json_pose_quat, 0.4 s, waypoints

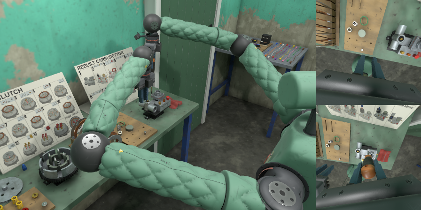R 827 -132 1117, 0 0 -100, 39 -92 0, 32. L 733 45 1027, 0 0 -100, 0 -100 0, 21. Base. Camera 49 835 1626, 52 -68 -52, -79 -61 2
{"right": {"position": [0.827, -0.132, 1.117], "rotation": [0.001, -0.980, -0.199, 0.000], "gripper": 0.032}, "left": {"position": [0.733, 0.045, 1.027], "rotation": [0.002, 1.000, -0.002, 0.000], "gripper": 0.021}, "base": [0.000, 0.000, 0.000]}

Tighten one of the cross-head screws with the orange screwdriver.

{"right": {"position": [0.827, -0.133, 1.115], "rotation": [0.001, -0.979, -0.203, 0.000], "gripper": 0.000}}
